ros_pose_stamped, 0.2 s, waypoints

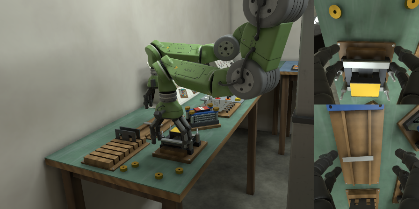R 506 -145 99, -1 -1 -100, -100 0 1, 106, tips 18 -61 147, 18 61 147, -18 61 147, -18 -61 147. L 313 120 67, 0 0 -100, 100 0 0, 100, tips 18 58 146, 18 -58 147, -18 -56 147, -18 56 147. Base. Camera -119 898 464, 50 -82 -28, -86 -50 -7
right_pose: {position: {x: 0.5056, y: -0.1450, z: 0.0991}, orientation: {x: 0.709, y: -0.706, z: 0.000, w: 0.005}}
right_gripper: {position: 0.1055}
right_thumb: {thumb_x: 0.0184, thumb_y: -0.0608, thumb_z: 0.1467}
right_index: {index_x: 0.0184, index_y: 0.0607, index_z: 0.1468}
right_middle: {middle_x: -0.0184, middle_y: 0.0610, middle_z: 0.1466}
right_ring: {ring_x: -0.0184, ring_y: -0.0607, ring_z: 0.1467}
left_pose: {position: {x: 0.3127, y: 0.1203, z: 0.0671}, orientation: {x: -0.706, y: -0.708, z: 0.001, w: 0.002}}
left_gripper: {position: 0.1002}
left_thumb: {thumb_x: 0.0184, thumb_y: 0.0583, thumb_z: 0.1464}
left_index: {index_x: 0.0184, index_y: -0.0579, index_z: 0.1466}
left_middle: {middle_x: -0.0184, middle_y: -0.0558, middle_z: 0.1472}
left_ring: {ring_x: -0.0184, ring_y: 0.0556, ring_z: 0.1469}
base: {forward: 0.0000, left: 0.0000, turn_left: 0.000}

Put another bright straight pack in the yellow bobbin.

right_pose: {position: {x: 0.5276, y: -0.1333, z: 0.0727}, orientation: {x: 0.709, y: -0.706, z: 0.001, w: 0.000}}
right_gripper: {position: 0.1057}
right_index: {index_x: 0.0184, index_y: 0.0608, index_z: 0.1467}
right_middle: {middle_x: -0.0184, middle_y: 0.0608, middle_z: 0.1468}
right_ring: {ring_x: -0.0184, ring_y: -0.0612, ring_z: 0.1464}
left_pose: {position: {x: 0.3115, y: 0.1206, z: 0.0646}, orientation: {x: -0.706, y: -0.708, z: 0.001, w: 0.001}}
left_gripper: {position: 0.1060}
left_thumb: {thumb_x: 0.0184, thumb_y: 0.0613, thumb_z: 0.1463}
left_index: {index_x: 0.0184, index_y: -0.0607, index_z: 0.1465}
left_middle: {middle_x: -0.0184, middle_y: -0.0598, middle_z: 0.1472}
left_ring: {ring_x: -0.0184, ring_y: 0.0596, ring_z: 0.1474}
base: {forward: -0.0002, left: 0.0000, turn_left: 0.000}
